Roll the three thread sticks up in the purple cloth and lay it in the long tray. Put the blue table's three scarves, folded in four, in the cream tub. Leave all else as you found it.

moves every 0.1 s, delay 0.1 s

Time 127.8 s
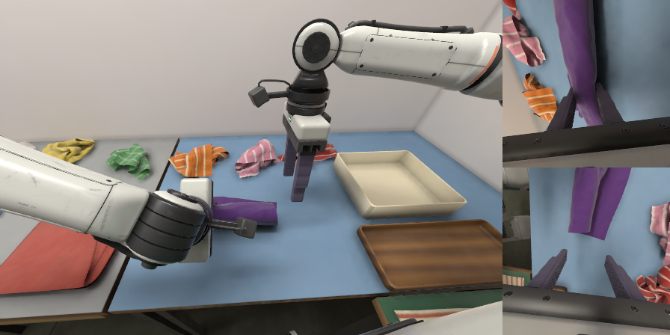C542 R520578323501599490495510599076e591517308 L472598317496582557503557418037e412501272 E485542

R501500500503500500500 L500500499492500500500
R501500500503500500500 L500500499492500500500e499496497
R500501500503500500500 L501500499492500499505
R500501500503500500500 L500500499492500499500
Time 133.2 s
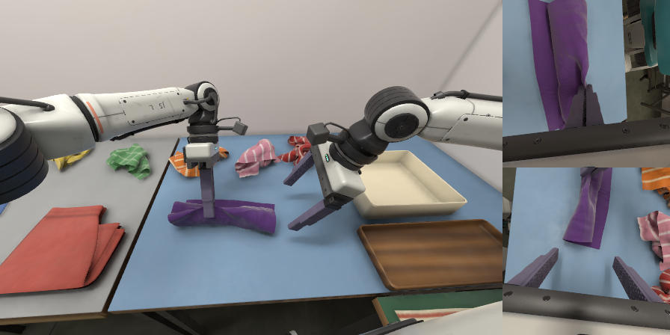C542 R519591319456589509503491600110e620533286 L471595314503586449504449414002e429527286 E485542

R495511496496500514500
R495512496496500514500
R496511497496499513500
R497509497497499512500
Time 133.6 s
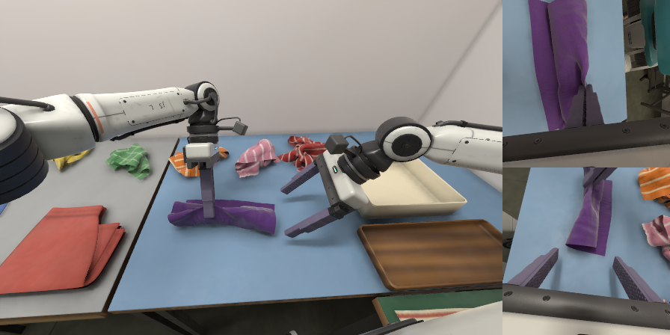C542 R517596317440580504503497600110e624536280 L471595314503586449504449414002e429527286 E485542

R497508497498500510500
R498507498498500508500
R499505499498500505500
R499502500499500503500
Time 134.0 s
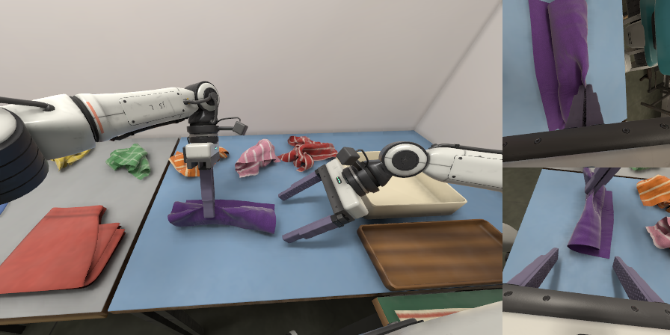C542 R516600316428569500502503600110e626539275 L471595314503586449504449414002e429527286 E485542

hold
hold
L500500500501500500500
L500500500503500500500
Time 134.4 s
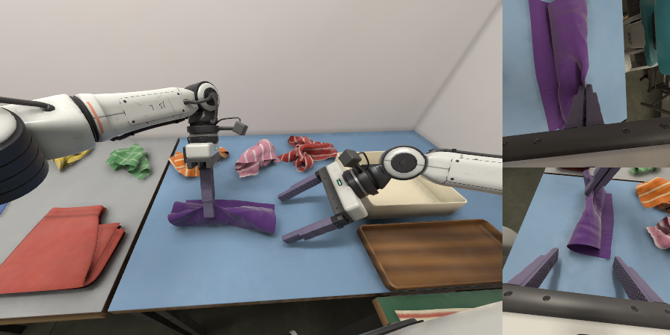C542 R516600316426568500502503600110e627539275 L471595314503586449504449414002e429527286 E485542

L500501500504500500500
L500501500505500500500
L500501499507501500500e488486495
L500501499508501500500
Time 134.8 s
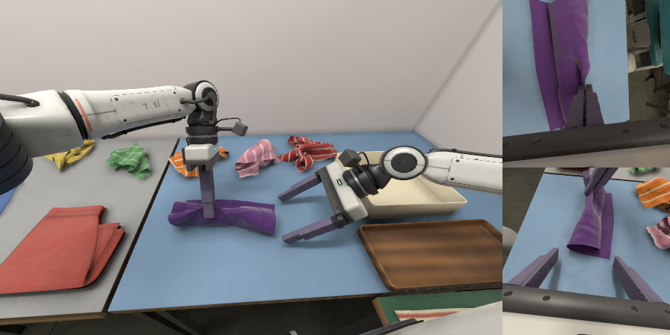C542 R516600316426568500502503600110e627539275 L471595314503589455504455411002e424522284 E485542

L500501499508500500500
L500501499508500500500
L500501499508501500500
L500501499508500500500
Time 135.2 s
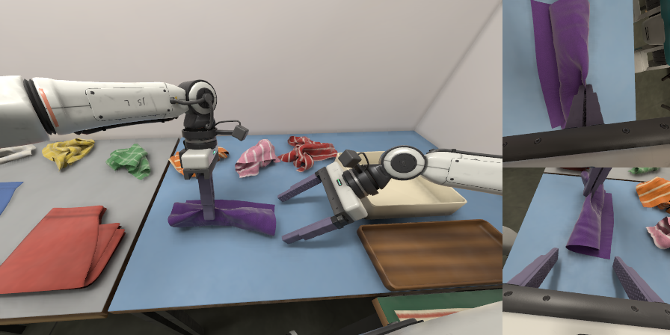C542 R516600316426568500502503600110e626539275 L471596313502595467503467406002e419517282 E485542

L500501499508500500500
L500501499508501500500
L500501500508500501500
L500501499507500500500
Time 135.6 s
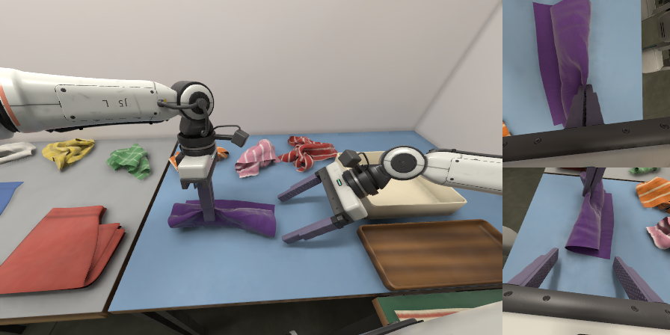C542 R516600316426568500502503600110e626539275 L472596313501598480503480402002e414513279 E485542

L500501499507500500500
L500502499508500500500
L500503499508500501500
L500503499508500501500
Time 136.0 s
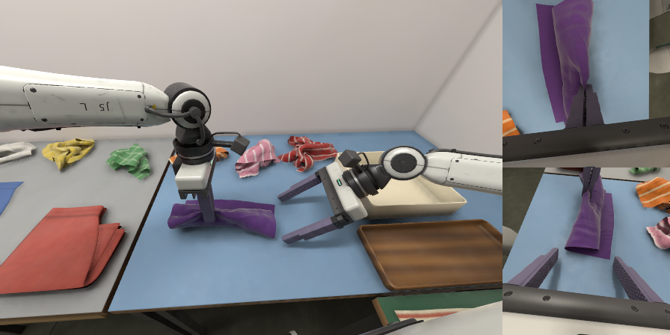C542 R516600316426568500502503600110e626539275 L472596313501600490503490401002e412511277 E485542

L500504498508500501500
L500505498507501500500
L499505498507501500500
L499506498507500501500
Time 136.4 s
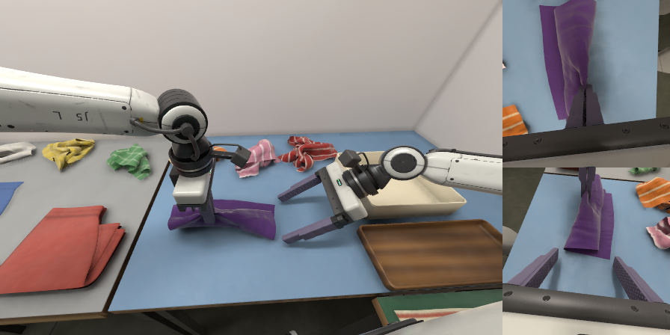C542 R516600316426568500502503600110e626539275 L472596312500600503503503400002e409507274 E485542

L499506498507500501500e501491496
L499507498507500501500
L499507499507500501500
L499508498507500501500
